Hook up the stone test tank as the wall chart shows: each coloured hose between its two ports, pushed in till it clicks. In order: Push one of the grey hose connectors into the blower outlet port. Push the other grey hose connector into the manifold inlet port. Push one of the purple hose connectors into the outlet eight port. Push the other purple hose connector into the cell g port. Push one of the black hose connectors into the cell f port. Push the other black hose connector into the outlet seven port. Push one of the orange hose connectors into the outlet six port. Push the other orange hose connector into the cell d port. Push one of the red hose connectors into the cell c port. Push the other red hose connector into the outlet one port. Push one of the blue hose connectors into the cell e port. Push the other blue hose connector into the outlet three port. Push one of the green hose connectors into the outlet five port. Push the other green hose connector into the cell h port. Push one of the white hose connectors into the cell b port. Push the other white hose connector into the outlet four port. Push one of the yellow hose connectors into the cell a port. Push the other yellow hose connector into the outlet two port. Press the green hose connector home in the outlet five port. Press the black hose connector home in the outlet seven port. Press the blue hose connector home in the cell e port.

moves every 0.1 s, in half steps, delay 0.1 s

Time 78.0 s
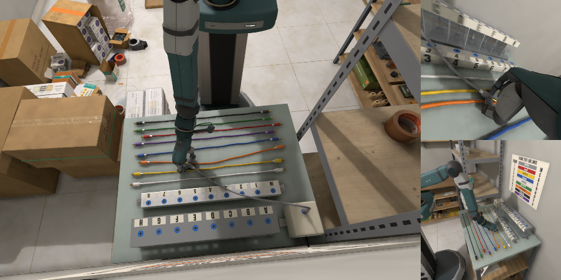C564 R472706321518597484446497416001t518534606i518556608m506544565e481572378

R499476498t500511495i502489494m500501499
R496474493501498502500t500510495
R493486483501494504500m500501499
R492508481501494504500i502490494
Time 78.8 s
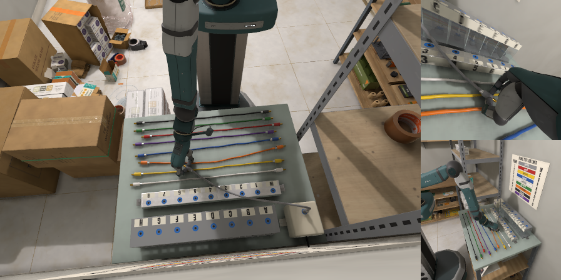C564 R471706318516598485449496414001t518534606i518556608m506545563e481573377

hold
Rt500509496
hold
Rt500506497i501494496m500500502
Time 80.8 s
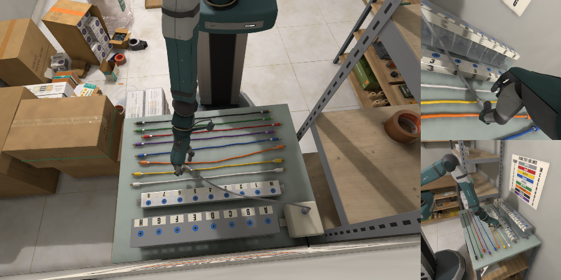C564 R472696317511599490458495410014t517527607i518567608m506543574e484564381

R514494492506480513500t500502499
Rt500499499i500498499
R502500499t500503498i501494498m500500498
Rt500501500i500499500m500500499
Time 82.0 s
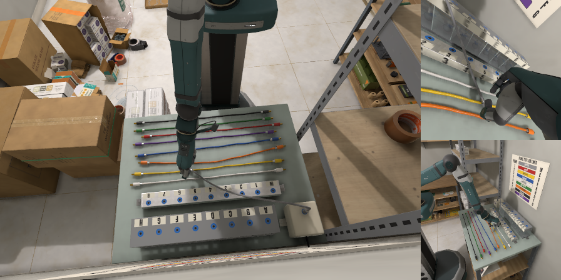C564 R475699316503600495472496404009t517529606i518564607m506543574e485566380

R500526500
R500524500
R500516500
hold
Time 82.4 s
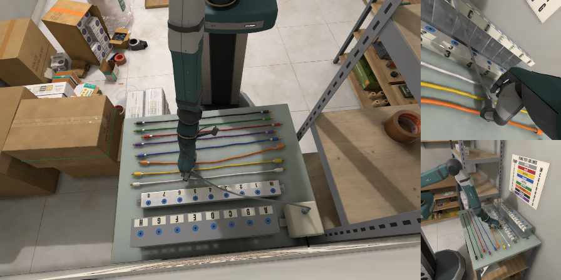C564 R475705316503600495472496404009t517529606i518564607m506543574e485571377

hold
hold
Rt500505500i500495500
hold
hold
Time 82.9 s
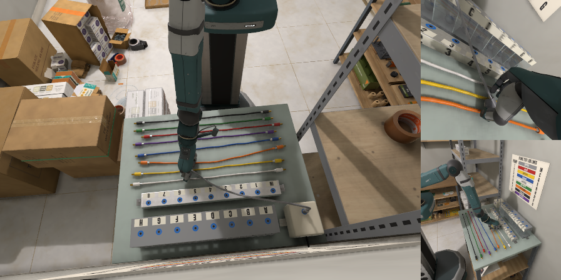C564 R475705316503600495472496404008t517530606i518563608m506543574e485571377

Rt500502500i500495500
hold
Rt500497500i500498500
Rt501503498i501496498m500500499
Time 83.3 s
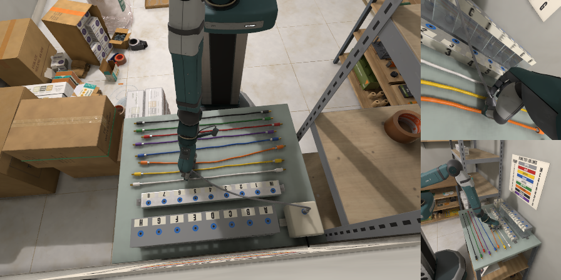C564 R475705316503600495472496404001t517534607i518558608m506543574e485571377

Rt501507496i501493496m500500497
Rt501508496i502493496m500500497
Rt500505498i501495498m500500497
Rm500500497
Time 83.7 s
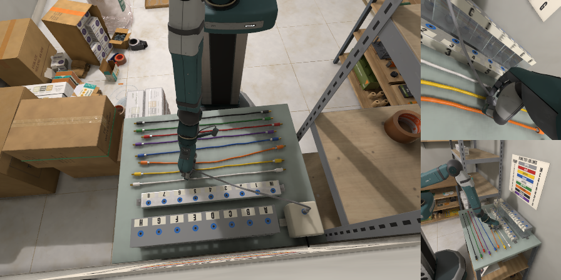C564 R475705316503600495472496404000t518536605i519554606m506543571e485571377

Rt500505498m500500497
Rt501506497i501494497m500500497
Rm500500497
Rt501507497m500500497
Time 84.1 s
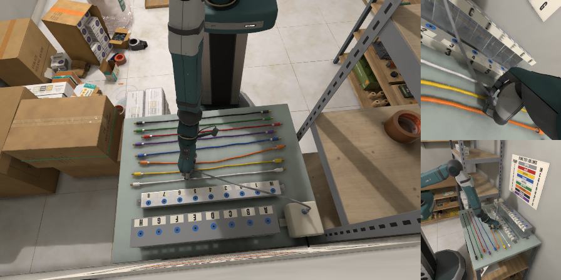C564 R475705316503600495472496404000t518537605i519554607m506543568e485571377

R500488500i501493497m500500497
R500470500t501508497
R502456501499502498500i501492496m500501498
R509452504497504497500t501509496
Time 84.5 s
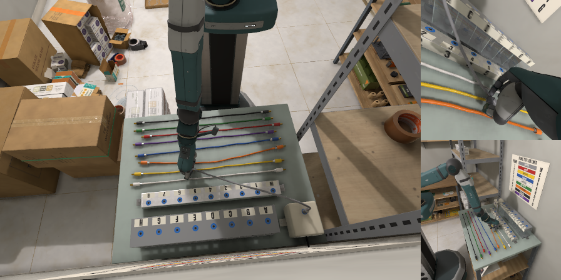C564 R475702316503600495472496404000t518537606i519554607m507543564e485569378

R525444507491510490500i502491495m500501499
R543434512480520481500t501510495
R563434515473522472500
R579448512475518470500t501511494i499490494
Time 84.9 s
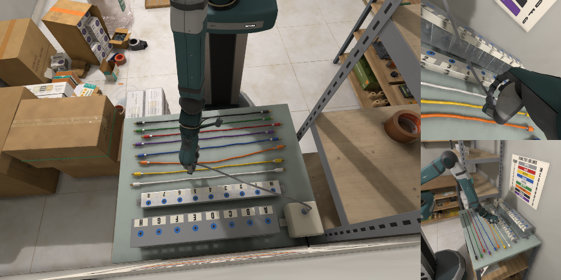C564 R480690317510599486464491407000t518537606i522553608m507545563e488559383

R589466505474516468500t500512493i498489493
R592484500472516460500t501513493
R596496499471516456500i502488493
R601504498472512454500
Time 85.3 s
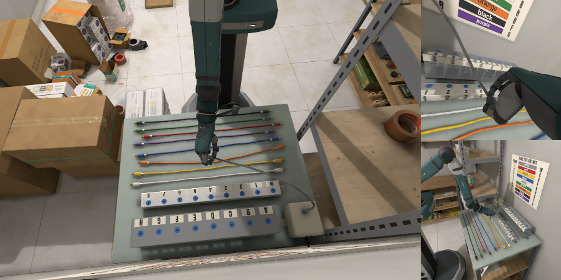C564 R498682318530589465449484416000t518537606i520553608m507545563e496556384

R605508494476508453500
R607510494477504450500
R604510493479502450500i503488492
R599510490480502447500
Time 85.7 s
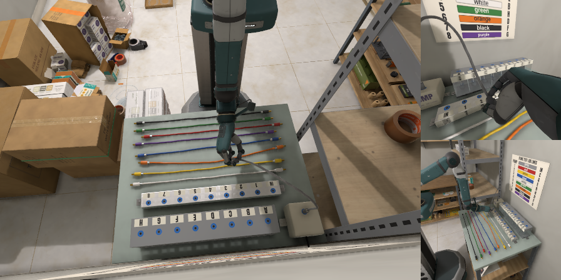C564 R523682316556562446437490423000t517537606i519553608m507545563e511569377

R590510486484500451500
R575510480488498460500
R561510472490496474500t502512494i502489494
R551510460492494488500t502511494i502490494
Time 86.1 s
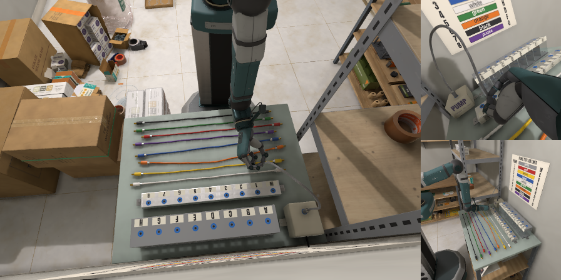C564 R540683312571537441436501423000t517537606i519553608m507545563e518578374

R541510448t502509495i502492495
R531512441496496499500t501511494i501490494
R521514444496498499500t501512493i500489493
R515514450t501513493i500488493
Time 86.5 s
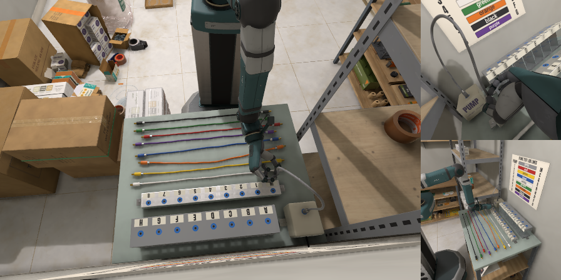C564 R550685300575530441438501421000t518537607i522553608m507545563e523587373

R508512464t501514492i500488492
R502506485
Rt502512493i503489493
Rt501508496i501492496
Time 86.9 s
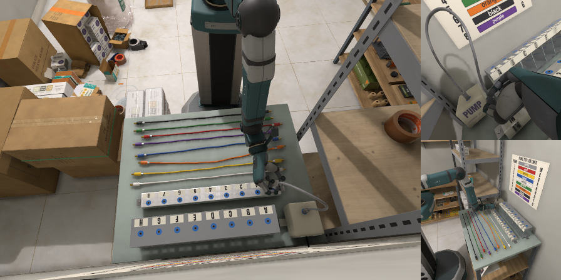C564 R552687294576530442439501421000t517537607i519553608m507545563e523590372

Rt501507497i501494497
hold
hold
hold
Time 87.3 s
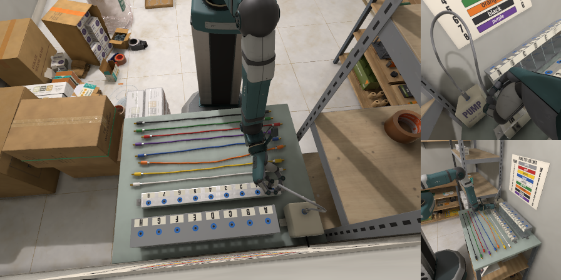C564 R551687294575530441439501421000t517537607i519553609m507545563e523590372

hold
hold
hold
hold
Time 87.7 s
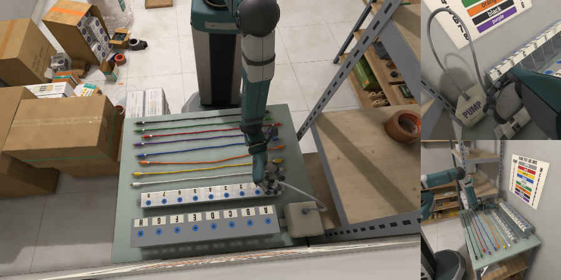C564 R551687294575530441439500421000t517537607i519553609m507545563e523590372

hold
R493508490498502501500
R484514482
R487512485500502500500
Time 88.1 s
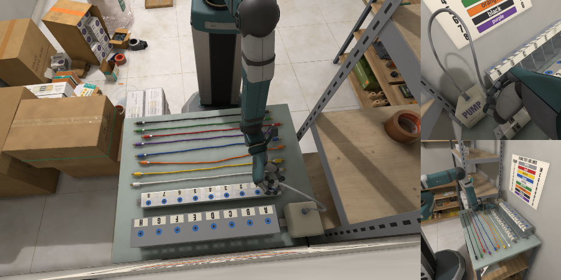C564 R551688294575530441438500421000t517537607i519553609m507545563e523591372

hold
hold
hold
hold
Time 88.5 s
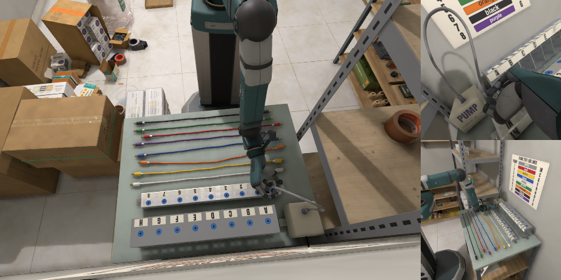C564 R549689292575529440437500422000t517537607i519553609m507545563e522593371

hold
hold
hold
hold
R498506501
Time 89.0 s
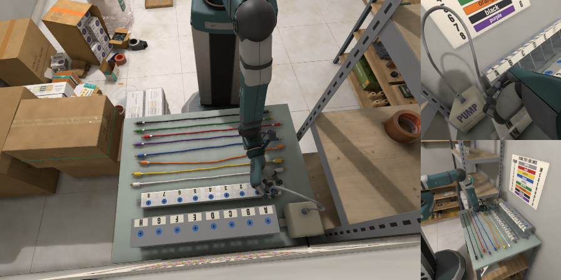C564 R549689292574530440437500422000t517537607i519553609m507545563e522593371

R498512501
R498514501
R499514502t501508496i501493496
Rt501509495i502492495
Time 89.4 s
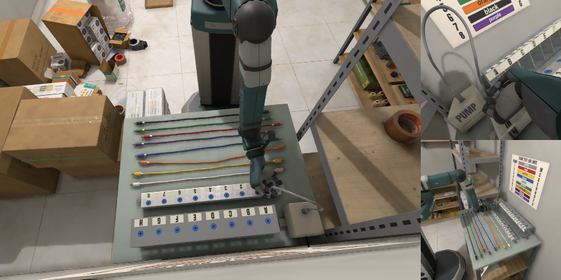C564 R549690292574529440437500422000t518537607i519553609m507545563e522594371

Rt500511494i502490494
Rt500512493i502489493
R501508502t500513492i501488492
Rt500514492i501487492
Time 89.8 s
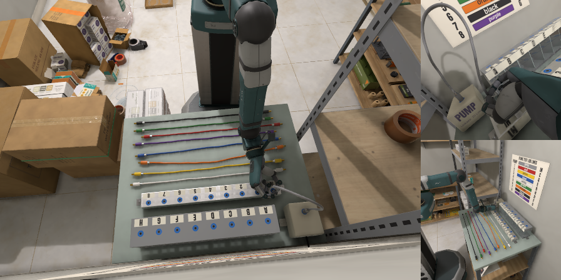C564 R549691292574529440437500422000t519537607i520553608m507545563e522594371

hold
hold
hold
hold
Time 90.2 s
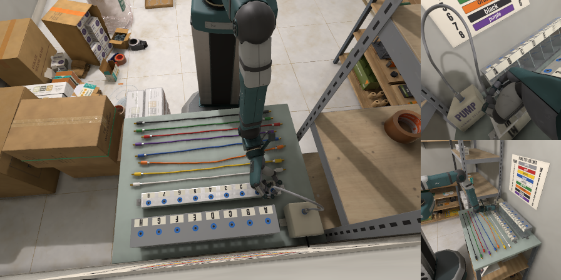C564 R549691292574529440437500422000t519537607i520553608m507545563e522594371

hold
R500498500
R500490500
R500490500500500500500
hold
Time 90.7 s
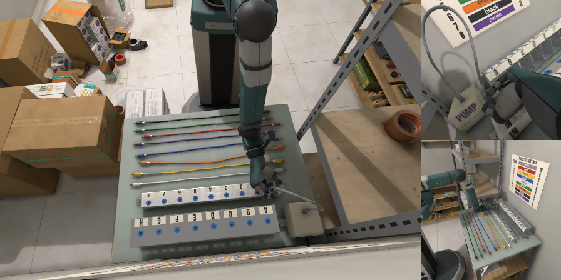C564 R549690292574530440437500422000t519537607i519553608m507545563e522593371

R500498500
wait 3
R499500502
R500502506
R500506506
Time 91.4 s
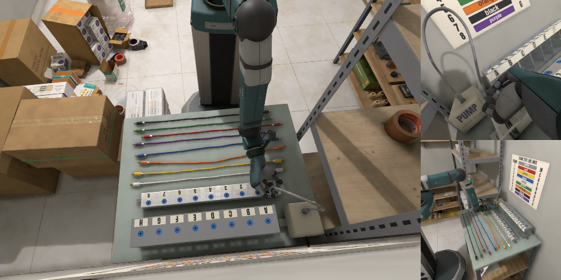C564 R549689292574530440437500422000t519537607i519553609m507545563e522593371

R499510504
R499510502
R501510502
hold
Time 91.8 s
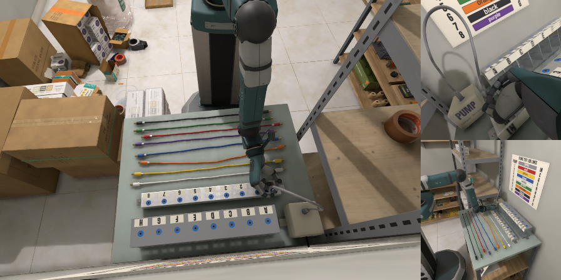C564 R549691293574529440437500422000t519537607i519553608m507545563e522594371

hold
hold
hold
hold
R499504504
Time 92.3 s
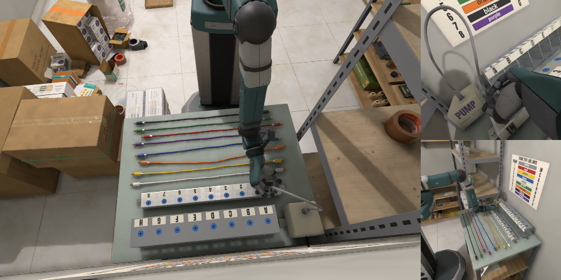C564 R549691293575529440437500422000t519537607i519553608m507545563e522594371

R498504509
R499506511
R498506509
R498510507
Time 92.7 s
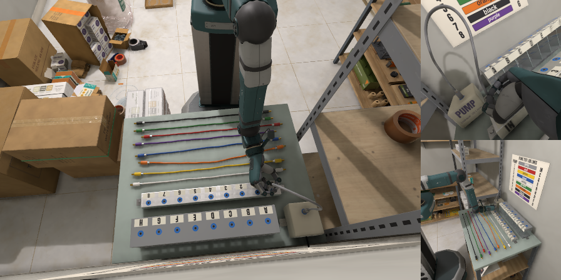C564 R549691294575529440438500422000t519537607i519553609m507545563e522594371

R499514504
R499518504
R499518504
R497520505
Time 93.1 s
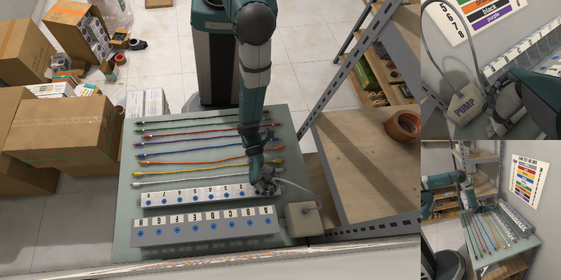C564 R549693295575529440438499422000t519537607i520553609m507545563e522595371

R497522505
R499524504
R500526506
hold
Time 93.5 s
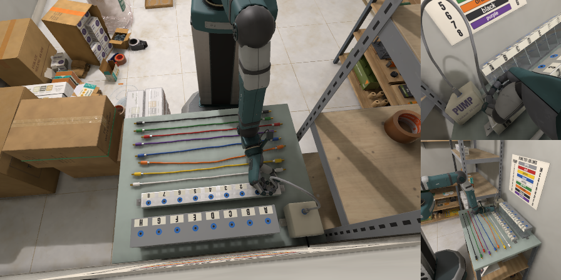C564 R549694295575529440438499422000t520537607i520553609m507545563e522597371

R499518504
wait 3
R499512504t499513493i502488492m500500501
R499506502t498506496i500496495m500499505
R501502502t498497499i499506498m500501507
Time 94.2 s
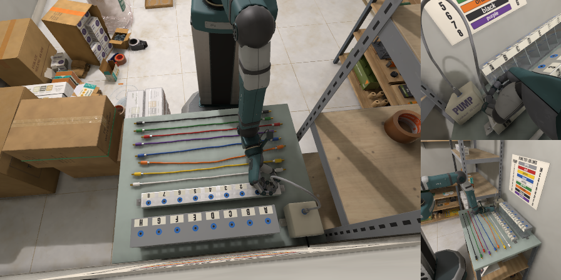C564 R549694295575529440438499422000t520537607i519553609m507545563e522597371

R501500502t498494501i499509499m500499509
R501498502t498494501i499508500
hold
R502498501500500500500i500501500m500500502
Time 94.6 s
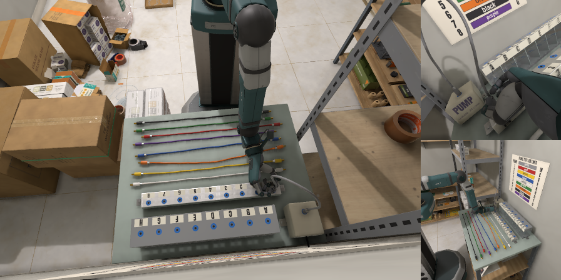C564 R549694295575530440438500422005t518532607i518562608m507543572e522596371

hold
hold
hold
R487494514500502500500t500497500i500503500
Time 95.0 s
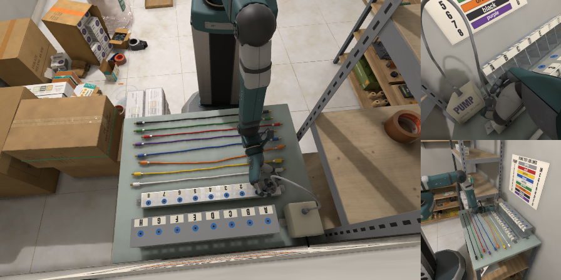C564 R549694295575530441438500422007t518531607i518563608m507543574e522596371

R475486528
R476474545502502499500
R483466557504500501500
R485462563505500503500
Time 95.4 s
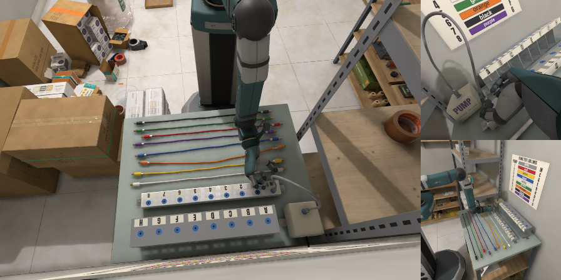C564 R545690302574530440436501423011t518528607i518566608m507543574e521591371

R477464565506500505500
R456472565506500519500
R435480563506500536500
R419486557504502543500
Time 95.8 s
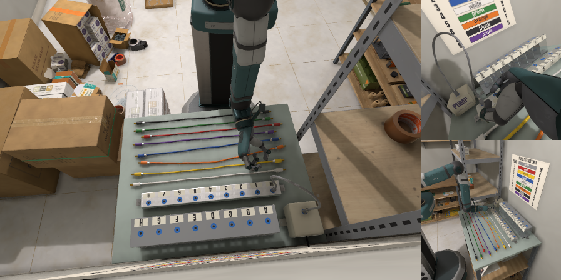C564 R537683316569541441436497423012t518528607i518566608m507543574e518579374

R406492550504504543500
R400496542507506538500
R397496534508510535500
R397494526511506538500
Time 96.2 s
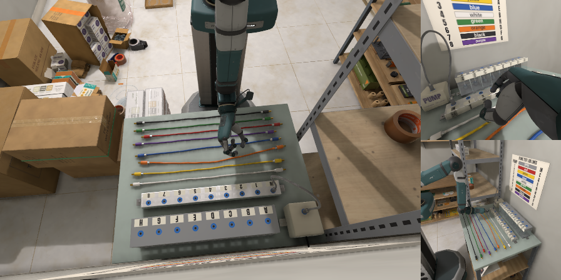C564 R517682327552561441436482425012t518528607i518566608m507543574e507570376

R398494521515504544500
R397494518518500547500
R392494517521498550500
R390494515522498546500
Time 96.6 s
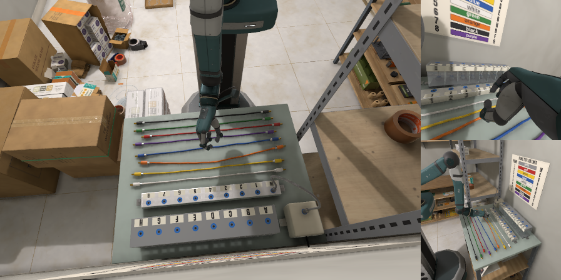C564 R491682332524583450445470422012t518528607i518566608m507543574e491560382

R389494514522498541500
R389494512524498539500
R389494512525496536500
R387494512525496534500
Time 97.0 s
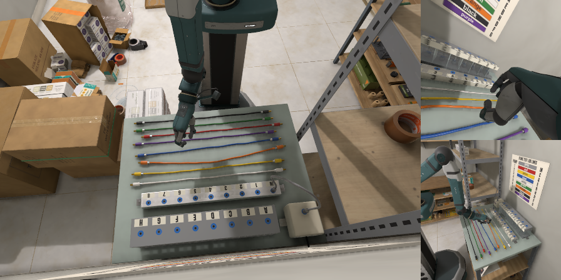C564 R467681335500594466455469416012t518528607i518566608m507543574e480553389

R387494514526494532500
R387494514527492530500
R387494514529490529500
R389496514529488529500
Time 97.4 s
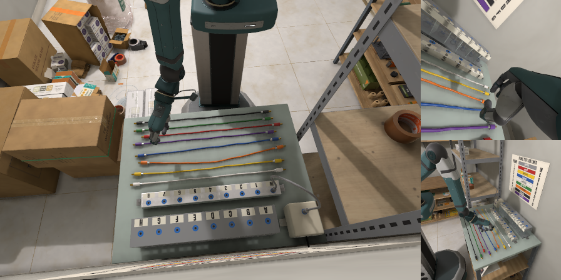C564 R447680338482597482465477409012t518528607i518566608m507543574e474551394

R393498512531484528500
R410506512530482525500
R426516509526482519500
R440536507516492512500
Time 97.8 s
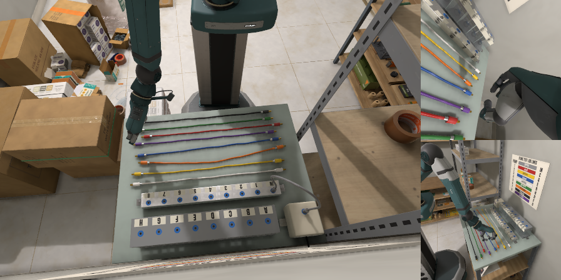C564 R426681341465594500480492402012t518528607i518566608m507543574e466551398

R450556506506502505500
R468570505
R487572504
R497546503
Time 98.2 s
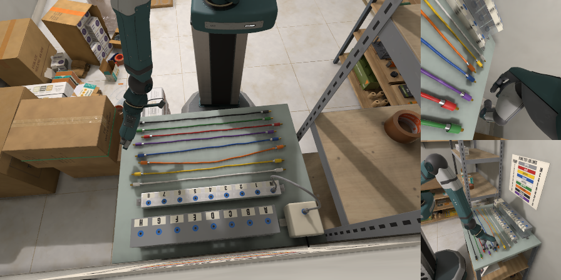C564 R417693343462593504480497402012t518528607i518566608m507543574e459560395

R499516502
hold
hold
hold
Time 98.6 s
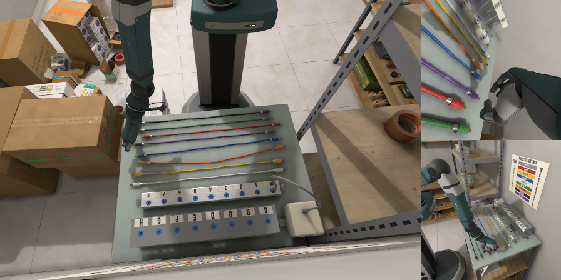C564 R416697343462592504480496402012t518528607i518566608m507543574e457565393

R502520499500494506500
R502540501501490512500
R502544501500492508500
R504536501
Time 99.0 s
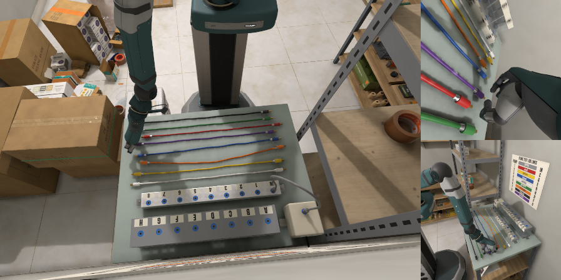C564 R417702343457590503485496401012t518528607i518566608m507543574e456569392

R518522503499500498500
R530510504498500494500
R535504504
R530504504501498496500
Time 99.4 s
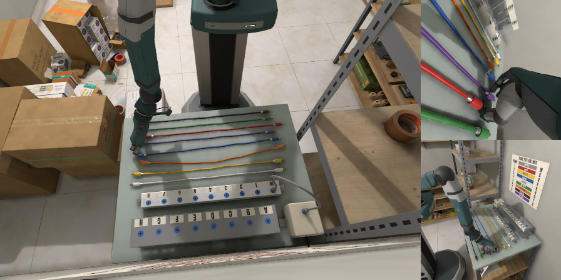C564 R421707343459591502485496401012t517528607i518566608m507543574e456573390

R517504501
hold
R502502501t501499500
Ri499500500
hold
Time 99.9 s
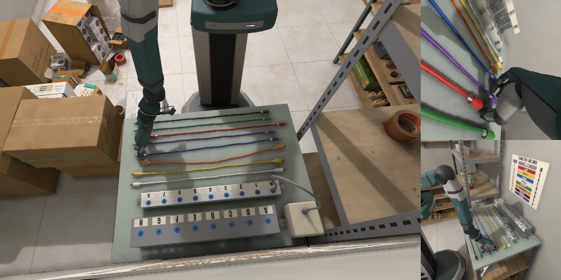C564 R424707344460592502486496401011t517528606i518566608m507543574e457572389

Rt501504500i500495500
R500502500
Ri501495500
Rt500503500i500495500
Ri500495500
